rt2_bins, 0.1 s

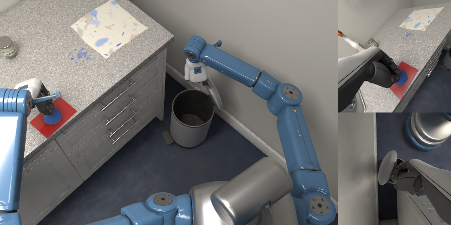R 847 65 646, 67 1 -74, -73 -19 -66, 0, tips 47 111 134, 41 156 172, 7 57 91, -14 53 83, -31 53 77. L 441 667 981, -6 -13 -99, -94 -34 10, 0, tips 21 -55 176, 34 -75 178, 8 -77 178, -14 -58 85, -31 -58 77. Camera -135 283 2102, 45 -4 -89, -2 -100 4

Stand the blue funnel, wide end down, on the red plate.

0 128 128 128 128 128 128 255 128 128 128 128 128 128 128 128 128 128 128 128 128 128 128 128 128 128 128 128 128 255 128 128 128 128 128 128 128 128 128 128 128 128 128 128 128
